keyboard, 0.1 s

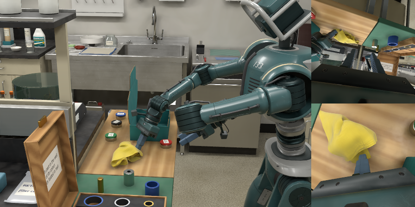R -71 742 1563, -43 87 -22, -47 -1 88, 0. L 105 618 1379, -81 58 1, -2 0 -100, 45. Base. Camera 760, 0 33 94, 100 -1 0

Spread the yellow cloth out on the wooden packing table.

R> r4 l1 z40
